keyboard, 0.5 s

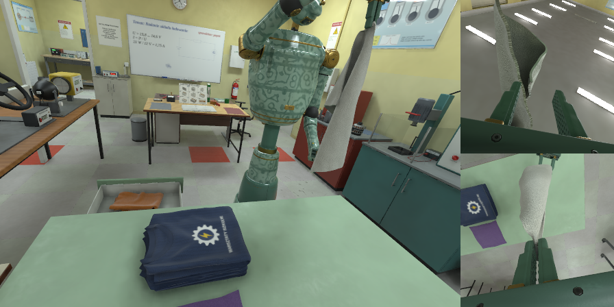R 445 -162 790, 5 99 -16, 97 0 26, 5. L 502 336 853, -16 -42 -89, 98 0 -17, 45. Base. Camera 1459, 5 41 91, 99 -13 0

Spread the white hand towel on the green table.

R> z2
